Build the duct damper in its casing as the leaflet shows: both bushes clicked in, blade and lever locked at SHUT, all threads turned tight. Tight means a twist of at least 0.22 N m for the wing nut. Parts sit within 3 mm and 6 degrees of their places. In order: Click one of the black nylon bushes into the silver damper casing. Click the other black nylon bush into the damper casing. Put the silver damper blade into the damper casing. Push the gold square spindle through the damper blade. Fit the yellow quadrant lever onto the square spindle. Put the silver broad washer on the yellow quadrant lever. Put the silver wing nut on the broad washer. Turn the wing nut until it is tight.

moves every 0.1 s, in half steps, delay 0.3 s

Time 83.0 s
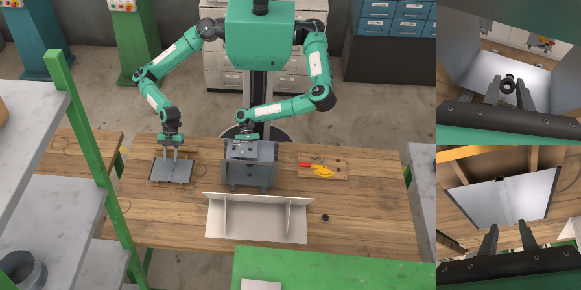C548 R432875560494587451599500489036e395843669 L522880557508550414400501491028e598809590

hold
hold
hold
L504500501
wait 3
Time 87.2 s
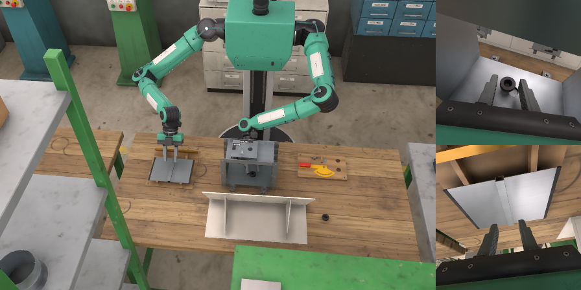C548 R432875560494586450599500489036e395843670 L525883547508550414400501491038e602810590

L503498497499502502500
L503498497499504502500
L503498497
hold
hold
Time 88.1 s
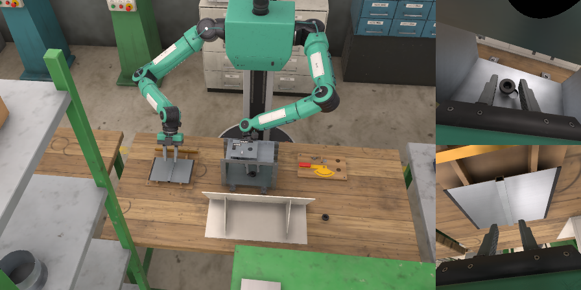C548 R432875560494587450599500489036e395843670 L525883546506550413400499493028e603810590

L502498501
L499494504
L495490505
L489486507
L487488505
L488492503
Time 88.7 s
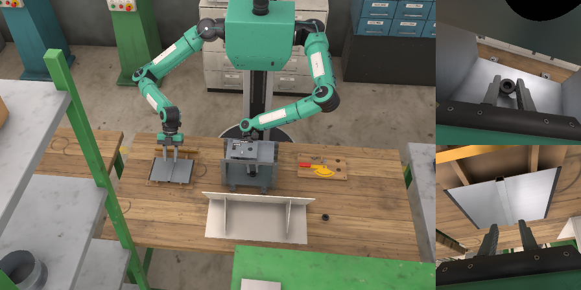C548 R432875560494587450599500489036e395843670 L525883547506550414400499493028e603810590

L492498502
L496500501
hold
L500498502
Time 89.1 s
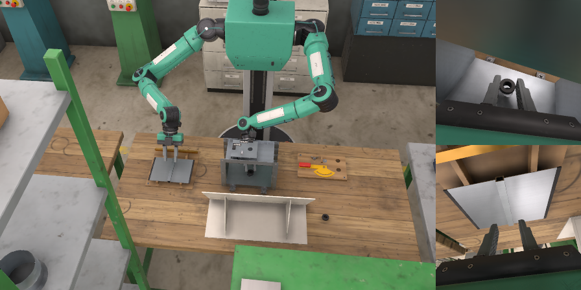C548 R432875560494587450599500489036e395843670 L522881547506550414400499493028e601810590

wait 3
L503500503
L503504505
L503508503
L500512502
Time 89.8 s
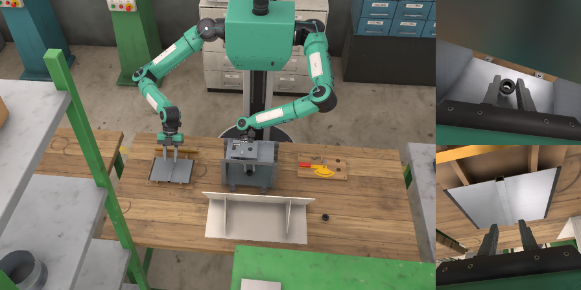C548 R432875560494587450599500489036e395843670 L522882547506550413400499493028e600810590

L500514500e488504501
L501516498e492508502
L501520496e499512502
L503522495e499516502
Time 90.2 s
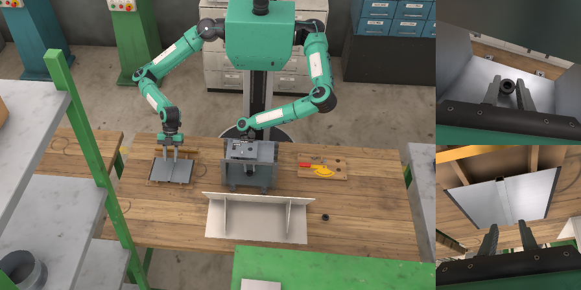C548 R432875560494586450599500489036e395843670 L522883547506550413400499493028e599811590

L503520493e496510501
hold
hold
L502516491
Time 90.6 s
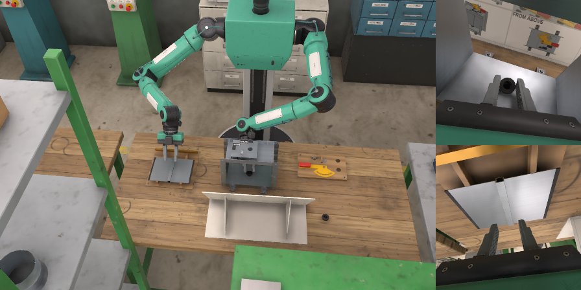C548 R432875561494586450599500489036e395843670 L522885548506549413400499493028e599812590

hold
L502510491
L502502491
L506492492
L513484493
L519488495
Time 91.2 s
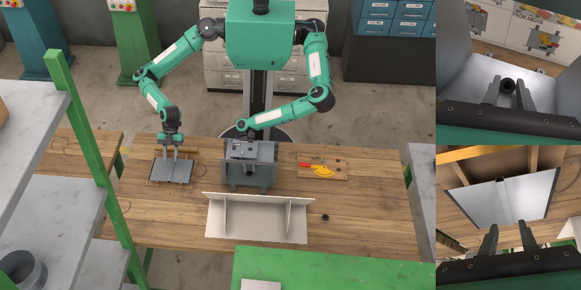C548 R432875560494586450599500489036e395843669 L522885548506549413400499493028e599812590

L523498501
L515506505
L507508503
L505510503
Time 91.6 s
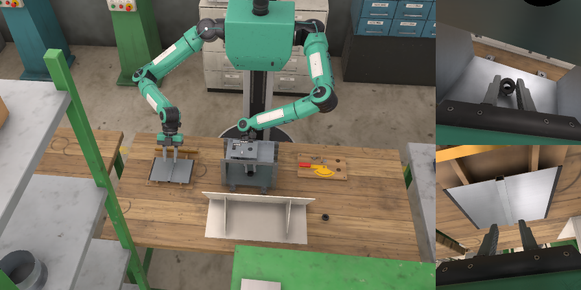C548 R432875560494587450599500489036e395843670 L524883547505550414400499493028e602810590

hold
hold
hold
L503504503504500499510
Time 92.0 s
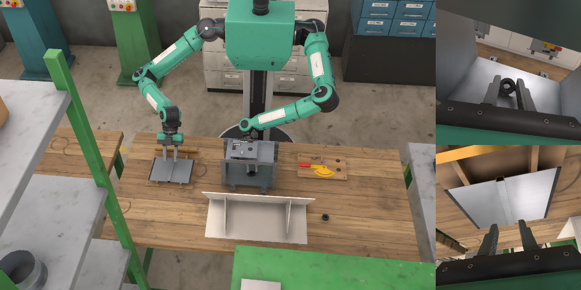C548 R432875560494586450599500489036e395843670 L525883547505549413400498493028e602811590

L503500503
hold
L502494501
hold
hold
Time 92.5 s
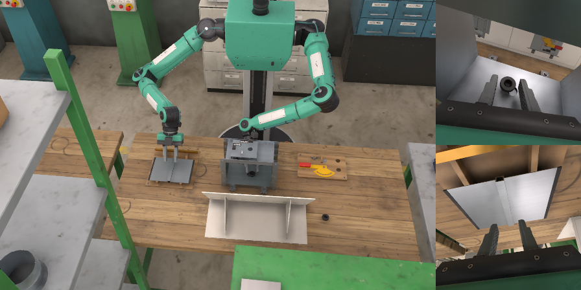C548 R432876560494587450599500489036e395843670 L525884547505550413400499493038e603810590

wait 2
L502498500
L501500498500498500500
L503500495
L503500495500498498500
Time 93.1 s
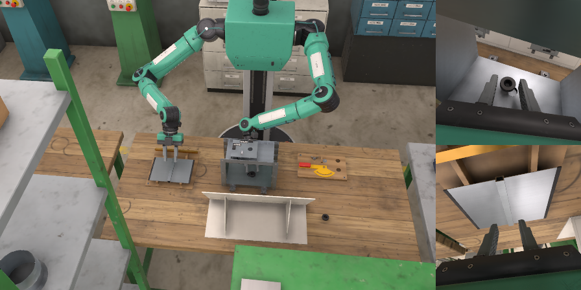C548 R432875560494587450599500489036e395843670 L525883547506550414400499493038e603810590

hold
hold
hold
L501498504500500500462
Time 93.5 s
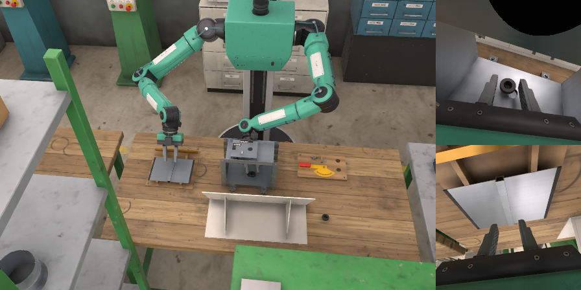C548 R432875560494587450599500489036e395843670 L525884546507550414400500492038e602810590

hold
hold
L502498501
L500496502
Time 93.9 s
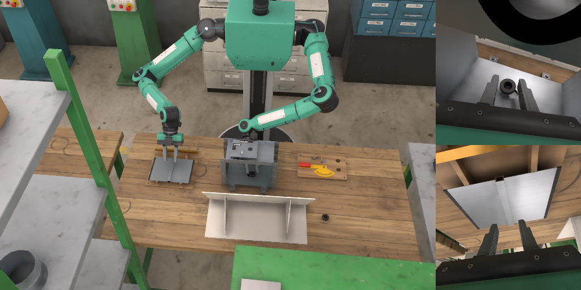C548 R432875560494587450599500489036e395843670 L525884546507550414400500492028e602810590

L499490504
L493488506
L489488507
L489490505
L490494502e484496500
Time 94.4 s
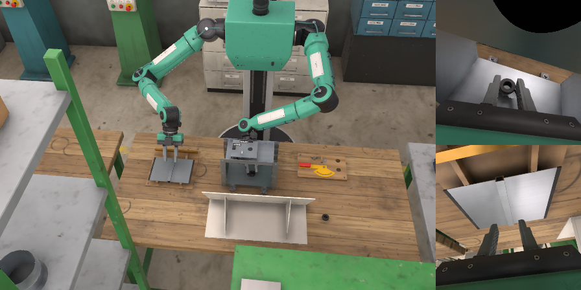C548 R432875560494587450599500489036e395843670 L524882547507550414400500492028e601810590

L494500501
hold
hold
hold
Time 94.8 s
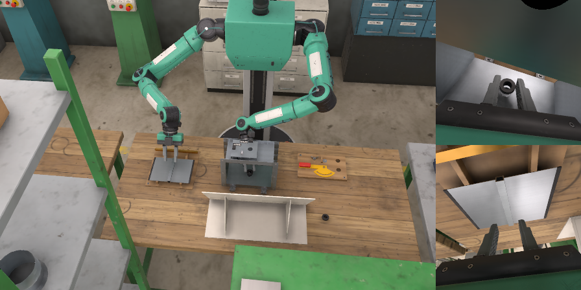C548 R432875560494587450599500489036e395843670 L522882547507550414400500492028e599809590

L503498503
L503502505
L503508503
L502512501
L502514500
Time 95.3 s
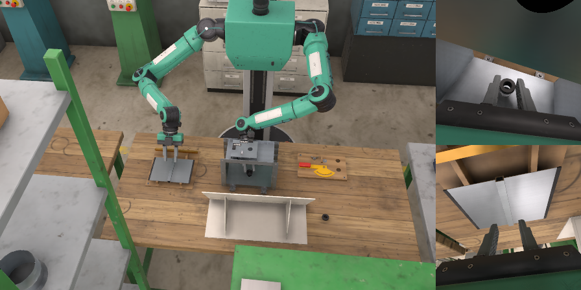C548 R432875560494587450599500489036e395843670 L522882547507550414400500492028e599810590

L502516500
L502520500
L501522498
hold
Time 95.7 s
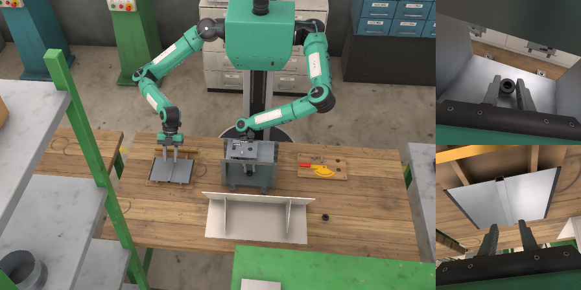C548 R432875560494586450599500489036e395843670 L522884547508549413400500491028e598811590

hold
L502508491
L504500493
L508492492
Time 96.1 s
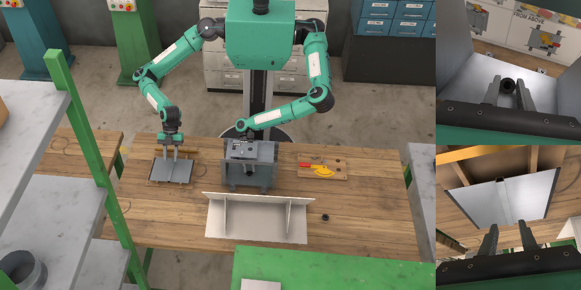C548 R432875561494586450599500489036e395843670 L522885548508549413400500491028e598812590

L513484493
L521486495
L523498501
L514506505
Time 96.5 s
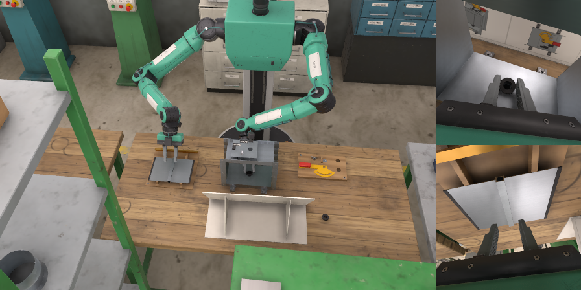C548 R432876560494587450599500489036e395843670 L522884547507551414400500492028e600811590

L505508505
hold
hold
hold
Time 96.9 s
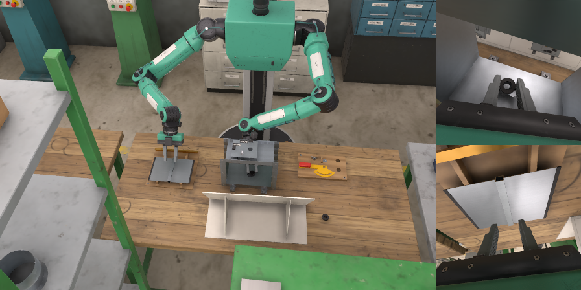C548 R432875560494586450599500489036e395843670 L525883547507549413400500492028e602811590

L505504503502500500510
L505500503
L502494501
hold
hold
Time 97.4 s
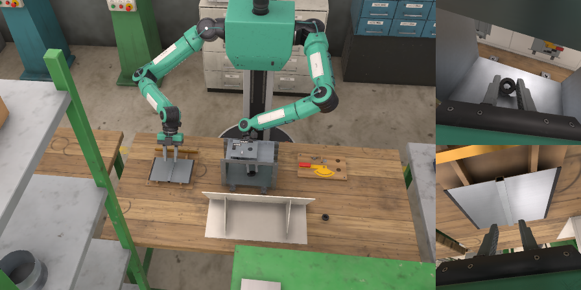C548 R432875560494587450599500489036e395843670 L525884547507549413400500492038e602811590

hold
hold
hold
L502498500
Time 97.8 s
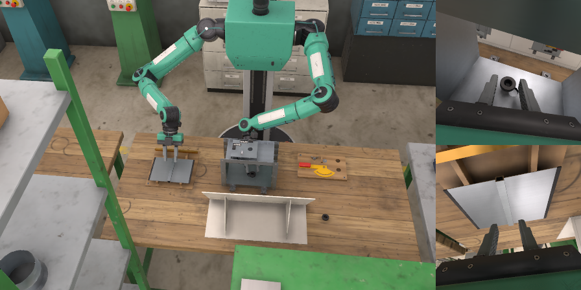C548 R432875560494587450599500489036e395843670 L525883547507550413400500492038e602811590

L501500498500502502500e496492499
L503500495e502496500
L503498495e500500500
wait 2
L502498501500500500462
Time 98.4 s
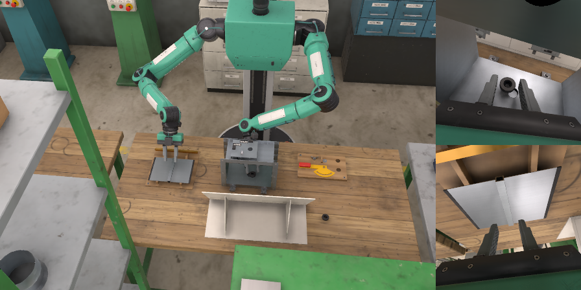C548 R432875560494587450599500489036e395843670 L525884546506550414400499492038e602810590

hold
L502498501
hold
hold
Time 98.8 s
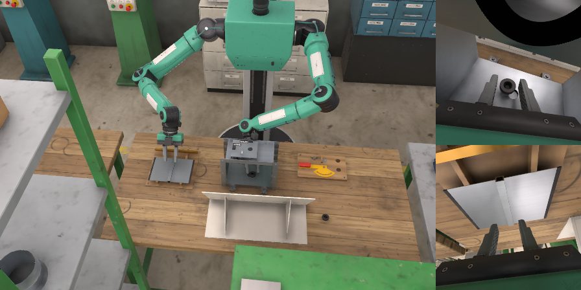C548 R432875560494587450599500489036e395843670 L525884546506550414400500492028e602810590

L499494504
L494488508
L490486509
L487488507
L489494505
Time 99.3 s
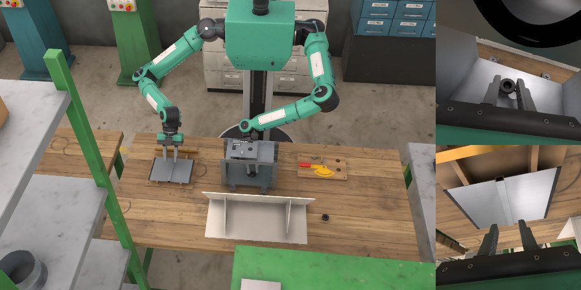C548 R432875560494587450599500489036e395843670 L525883546506550414400500492028e602809590

L490498502
hold
hold
hold
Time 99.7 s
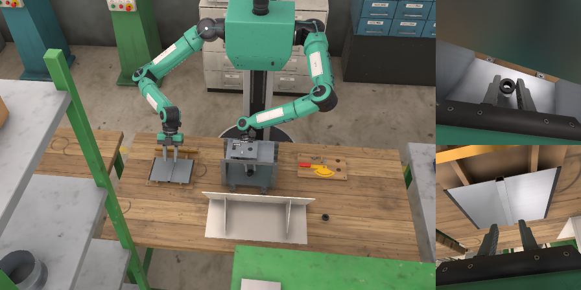C548 R432875560494587450599500489036e395843670 L522881547506550414400500492028e600809590

L503500503
L503504505
L503508503
L502512501
L502516500
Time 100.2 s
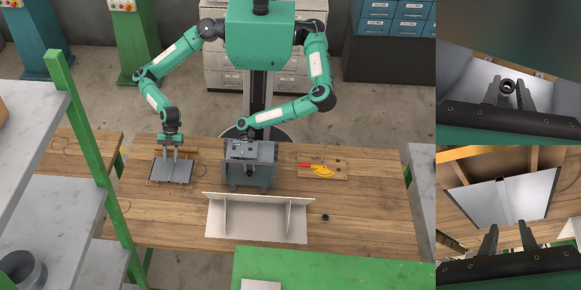C548 R432875560494587450599500489036e395843670 L522882547506550414400500492028e599810590

L501516498
L501518498
L501520498
L503518493
